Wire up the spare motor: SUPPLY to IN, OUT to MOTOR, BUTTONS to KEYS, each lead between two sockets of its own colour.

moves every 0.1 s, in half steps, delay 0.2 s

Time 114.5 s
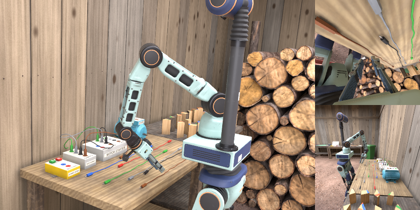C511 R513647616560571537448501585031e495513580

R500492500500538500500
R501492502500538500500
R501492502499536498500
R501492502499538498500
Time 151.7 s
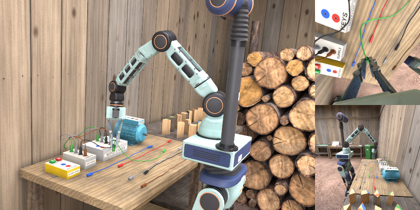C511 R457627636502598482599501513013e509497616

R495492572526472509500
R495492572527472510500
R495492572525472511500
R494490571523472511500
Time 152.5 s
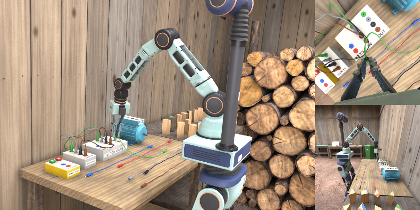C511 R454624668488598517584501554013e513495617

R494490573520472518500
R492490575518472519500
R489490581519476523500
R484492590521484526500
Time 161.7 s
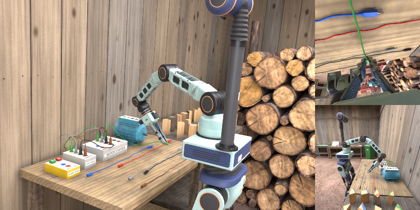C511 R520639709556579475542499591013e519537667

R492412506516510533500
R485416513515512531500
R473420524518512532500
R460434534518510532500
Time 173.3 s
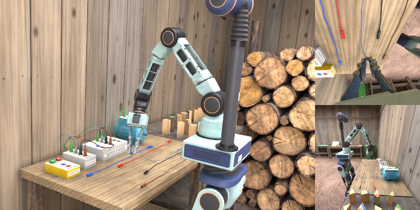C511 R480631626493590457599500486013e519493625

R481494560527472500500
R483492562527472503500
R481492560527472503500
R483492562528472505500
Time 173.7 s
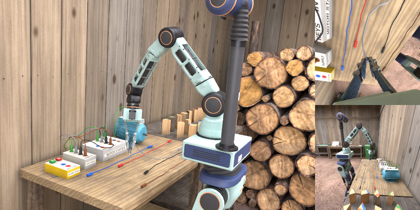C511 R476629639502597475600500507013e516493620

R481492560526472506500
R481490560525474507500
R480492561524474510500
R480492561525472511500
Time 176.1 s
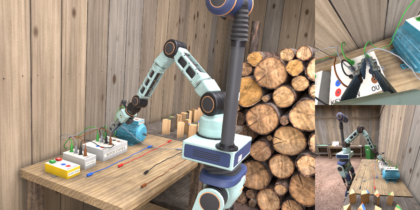C511 R444631706444572541559500581013e524507652

hold
hold
R498502504501502502500
R496506505504502502500
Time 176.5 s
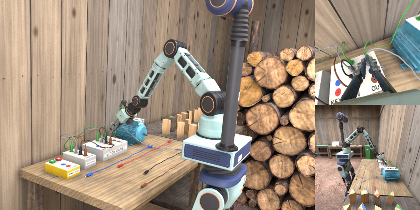C511 R444632706444572541559500581013e524507652

R497510502
R498510501
R500516500
R500520500
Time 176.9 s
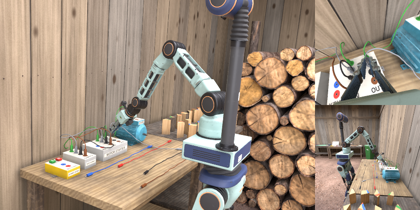C511 R444633706444571542560499580013e522508652

R502522499
hold
hold
hold
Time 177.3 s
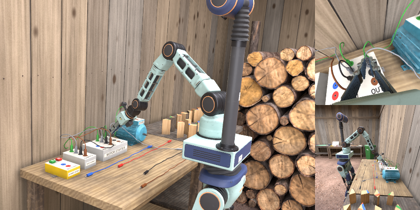C511 R443634707443570543560499580013e522510653

R503506498
R503494498
R503492498
hold
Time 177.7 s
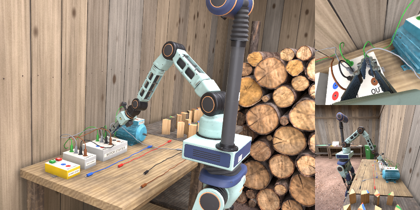C511 R443634707443570543560499580013e522509653

hold
hold
hold
R500500497502500503500
R502502496505500507500
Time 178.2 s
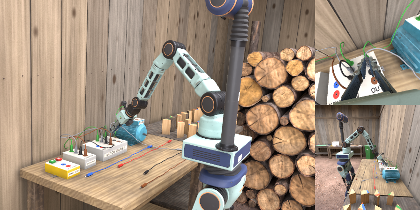C511 R444633706444571542560499580013e522508652

R502512496505500507500
R502520499
R500516500
R500506500
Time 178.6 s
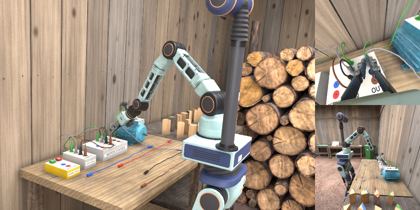C511 R444634706442568544560499580013e523509653

hold
hold
R500518500
R500530500
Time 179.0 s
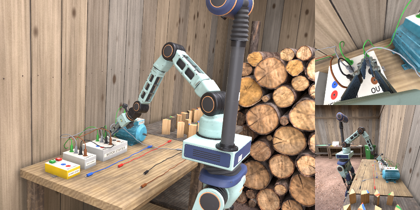C511 R444635706441568544560499580013e522511654

R500538500
R502542499
R502542499
hold
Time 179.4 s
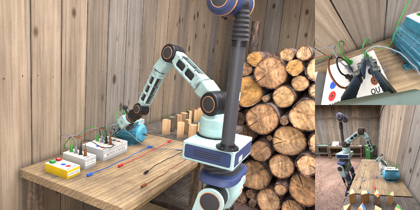C511 R444637706440566546560499580013e521513655

hold
hold
R502514499
R502502499495500493510
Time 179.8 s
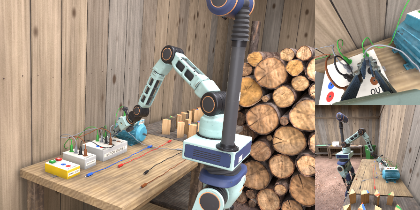C511 R444639706440566546560499580013e521515656

R502500499
hold
hold
R503496498499500498508
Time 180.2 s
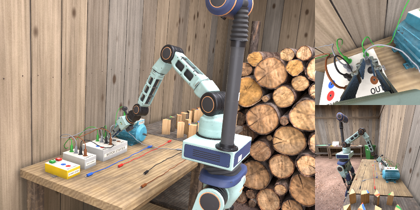C511 R444639706441568544559499580023e521514655

R520480486
R541462475498500497500
R563456475490500485500
R576464482481500474500
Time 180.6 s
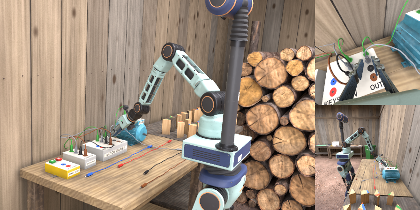C511 R447636704442569544559499580031e522511654

R579478497478496469500
R581492511478492469500
R580502519478490469500
R577504521480486468500
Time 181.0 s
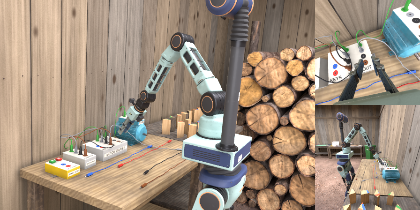C511 R463629701455583533558498582031e532498648

R574504521481484470500
R575504522481484470500
R575504522482484468500
R574506521484484467500
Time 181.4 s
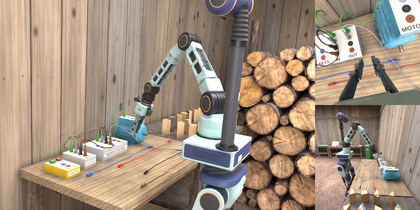C511 R480630705473595516549499587031e541498654

R574506521487484468500
R577506521487484468500
R574504521488484467500
R574504521488484467500
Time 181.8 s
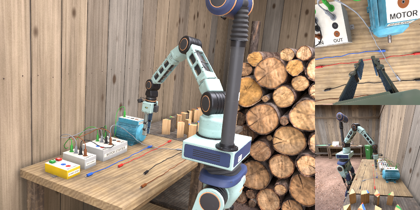C511 R496631710496600503537499593031e543502658

R574504521490484465500
R574506521490484465500
R571506520492484464500
R572504522494486465500
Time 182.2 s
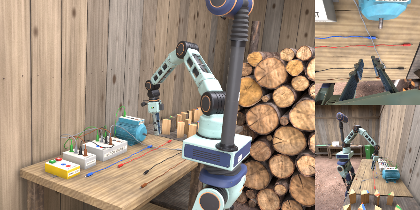C511 R513631715521598495526500597031e540508662

R575504522494484465500
R574508521494484465500
R571518520496484464500
R566528519497484465500
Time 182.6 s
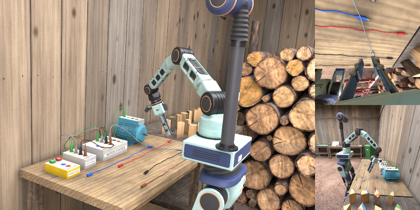C511 R529632720546588494514500599031e535515665

R550542516498486467500
R536554509501488470500
R518558504502492479500
R507556503502496489500
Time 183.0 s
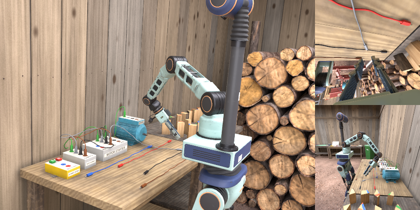C511 R541639724568574498503500600031e528527668

R503546500499498496500
R500532500
R500514500
hold
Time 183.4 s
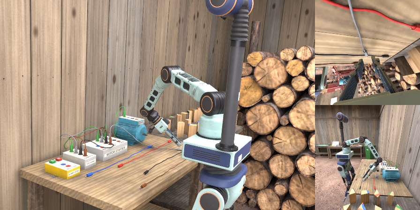C511 R543650724573568500500500600031e523540670

R500500500
hold
hold
R499510498501498502492
R498520497502498506500
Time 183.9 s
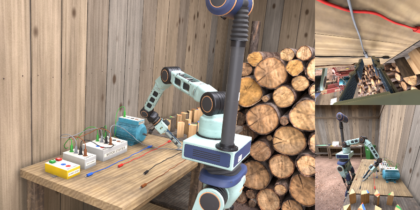C511 R543651724573568500500500600031e523541670

R498522497
R499520498500498503500
R499514498
hold
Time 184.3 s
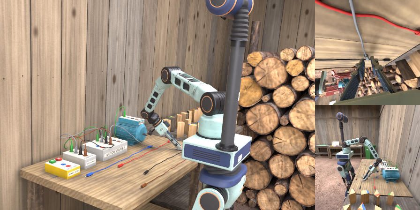C511 R543654724571570501499499600023e523541670

R498500501
R498500501500500500484
R500500500
hold
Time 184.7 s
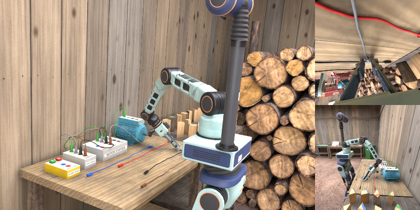C511 R543656724571570502498500600023e522542671

hold
hold
hold
R500484500
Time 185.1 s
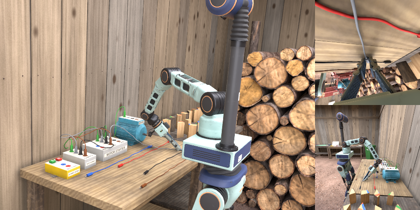C511 R543656724571570502498500600013e522542671

R500456500500502503500
R500430500500504510500
R500416500500510520500
R500414500500516527500
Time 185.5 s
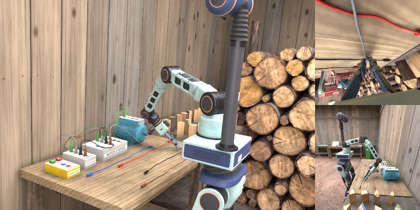C511 R543654724571570502498500600013e523538670

R500416500502518530500
R497422500502520530500
R494426502502520530500
R489428505504520529500
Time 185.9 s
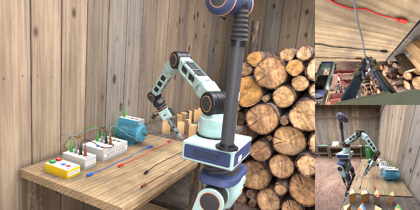C511 R543634724556583497508499600013e534518667

R479430505505518531500
R465436510507518530500
R453446517507520530500
R441458520508520531500
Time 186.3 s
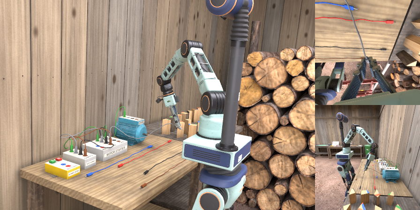C511 R540618724534594493523499597013e547504662

R435468522509518530500
R430478523511518529500
R430484526514520530500
R427486525515520528500
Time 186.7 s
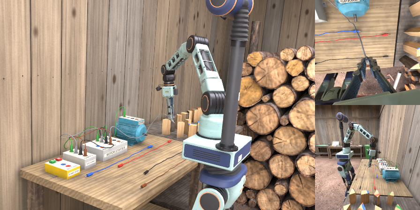C511 R527608728511599495537500593013e552500660

R429484524515518528500
R429484524515518528500
R429484524517520527500
R429484524519520526500
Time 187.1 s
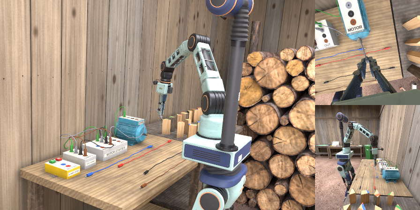C511 R512605734490599506550500587013e553498658

R429486524519518526500
R430486526520518525500
R429486524520518525500
R425488526523514525500
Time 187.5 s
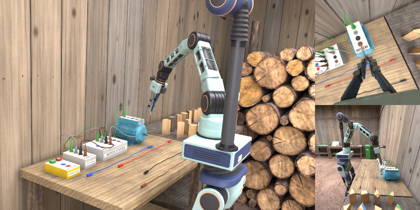C511 R496602739473594522562500578013e553496656

R422496531526510526500
R426506534524506523500
R431516537521502522500
R443526534517500517500
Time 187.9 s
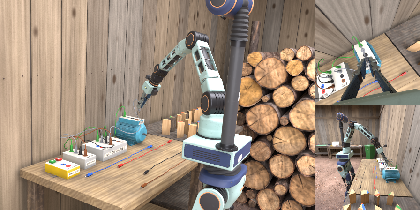C511 R482600744461584538570500571013e550496655

R460534526510500510500
R474534516
R487530507
R498520501
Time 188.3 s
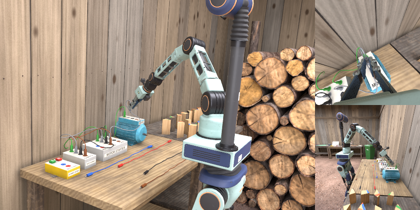C511 R468604752451572550571500570013e547504662

hold
hold
R500502500
hold
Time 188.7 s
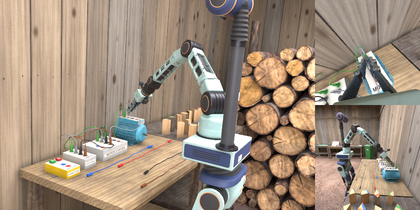C511 R465609753451571550571500570013e546507664

hold
hold
R491498487503500500500
R485500479
R491506484503500500500
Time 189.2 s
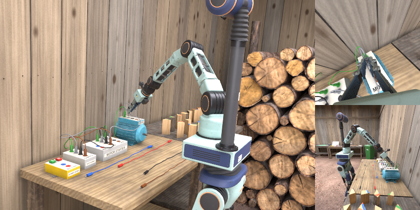C511 R465609753451571550571500570013e546507664

R501512502
R510510515
R515504521
R514500520
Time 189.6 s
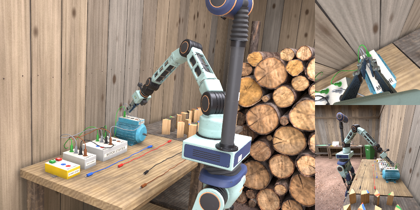C511 R464610750450570551571499570013e544506663

R512498516
R502496503
R492496489
R492496489
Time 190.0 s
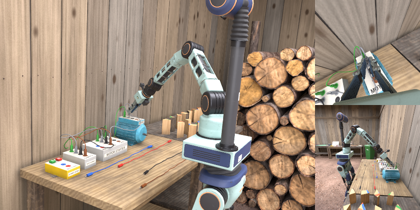C511 R467611755450570551571499570013e547508666

R497498495
hold
hold
hold
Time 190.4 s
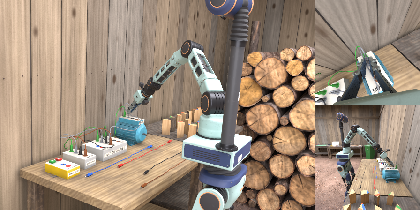C511 R465610753450570551571499570013e546507664

R500502500
R498504501
R498514501497500500500
R500524500
R500530500500500500500
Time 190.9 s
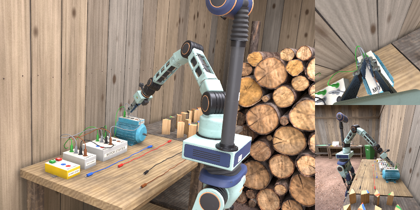C511 R465611753450570551571500570013e546507665

R502536499
R500546500
R502550499
R502552499
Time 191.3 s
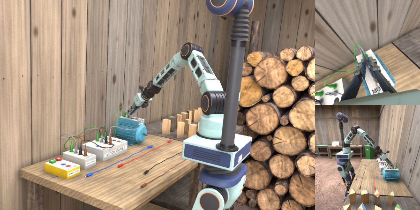C511 R465614753449569552571499570013e546510667

hold
hold
hold
R502520499
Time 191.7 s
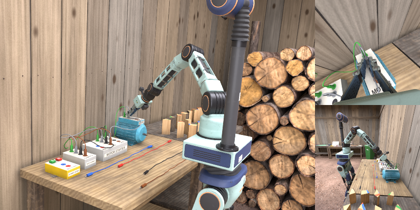C511 R465616753449568553571499570013e547512668

R502508499494500495510
R502504499
hold
hold
R502498496499500498508
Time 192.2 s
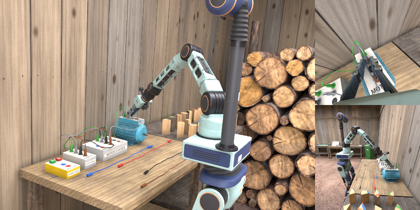C511 R465617753450570551571500570023e546511668

R516480484
R532462465496500498500
R541458441490500490500
R543470423483500483500
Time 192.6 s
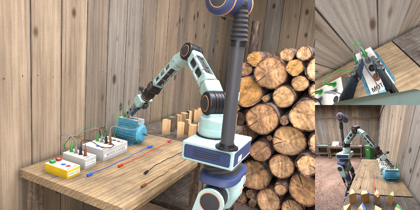C511 R466616752450571550571500570031e547509666

R535490411476502477500
R530510407474506477500
R523520412474514477500
R521522419475520479500
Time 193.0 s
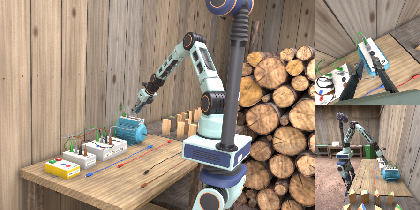C511 R476609736459581542572500570031e546496653

R519520423476522480500
R520520424476524480500
R518520426476526483500
R518522426476526483500
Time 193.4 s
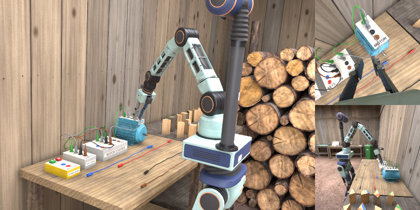C511 R480613718476592531580501560031e535491641

R519522427474524484500
R518520428473524487500
R516518427473524490500
R518518426473524490500
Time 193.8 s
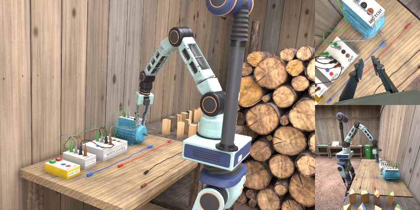C511 R485617702492598517590500544031e528491635

R518518426471524491500
R518520428473522493500
R518520428472524495500
R516518427472524495500
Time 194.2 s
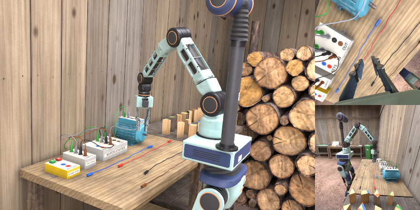C511 R489620686501600497597500526031e526492634

R518516428470524497500
R518518428472524498500
R518518428471524501500
R516516427471524501500
